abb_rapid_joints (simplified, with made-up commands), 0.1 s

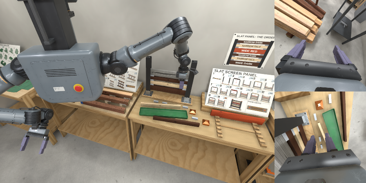R joints 15 121 -56 102 -48 19 23, 220 -688 236, -2 -6 -100, -93 38 0, 34. L joints -57 55 -57 142 56 -112 18, -190 273 131, -78 22 -59, 11 97 22, 94. Torso joints 408. Base. Camera -662 -333 840, 81 -1 -58, -4 -100 -4
T_ROB_R: MoveAbsJ [14.9,121.4,-56.0,102.0,-48.1,19.1,23.1], v10, fine, tool0;
T_ROB_R: g_MoveTo 33.8;
T_ROB_L: MoveAbsJ [-57.2,55.2,-56.9,141.7,55.8,-111.8,18.1], v10, fine, tool0;
T_ROB_L: g_MoveTo 94.0;
Set_torso [407.5];
Set_base [0.0,0.0,0.0];

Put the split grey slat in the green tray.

T_ROB_R: MoveAbsJ [13.1,122.5,-46.9,102.6,-54.1,22.3,25.4], v400, fine, tool0;
Set_base [0.2,0.1,0.0];
